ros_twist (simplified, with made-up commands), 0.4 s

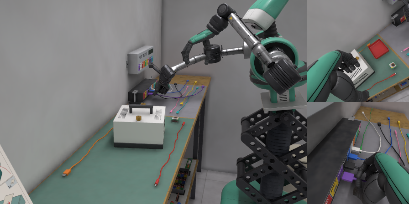R 654 -58 28, 49 -2 -87, -8 -100 -2, 0, tips 15 38 107, 19 53 109, 7 45 64, -10 42 57, -22 42 51. L 372 332 308, 0 0 -100, -100 0 0, 61, tips 15 -9 125, 21 -85 126, 4 -85 125, -12 -86 122, -27 -87 110. Base. Camera 218 1621 538, 24 -92 -30, -97 -26 1

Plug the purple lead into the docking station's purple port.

right_twist: {linear: {x: 0.026, y: -0.003, z: 0.003}, angular: {x: -0.05, y: 0.00, z: -0.10}}
right_gripper: {position: 0.000}
right_thumb: {thumb_x: 0.000, thumb_y: 0.000, thumb_z: 0.000}
right_index: {index_x: 0.002, index_y: 0.000, index_z: 0.000}
right_middle: {middle_x: 0.000, middle_y: 0.000, middle_z: -0.004}
right_ring: {ring_x: 0.000, ring_y: 0.002, ring_z: -0.002}
right_little: {little_x: 0.000, little_y: 0.000, little_z: 0.000}
left_twist: {linear: {x: 0.000, y: 0.000, z: 0.000}, angular: {x: 0.00, y: 0.00, z: 0.00}}
left_gripper: {position: 0.061}
left_thumb: {thumb_x: 0.000, thumb_y: 0.000, thumb_z: 0.000}
left_index: {index_x: 0.000, index_y: 0.000, index_z: 0.000}
left_middle: {middle_x: 0.000, middle_y: 0.000, middle_z: 0.000}
left_ring: {ring_x: 0.000, ring_y: 0.000, ring_z: 0.000}
left_little: {little_x: 0.000, little_y: 0.000, little_z: 0.000}
cmd_vel: {linear: {x: 0.000, y: 0.000}, angular: {z: 0.000}}
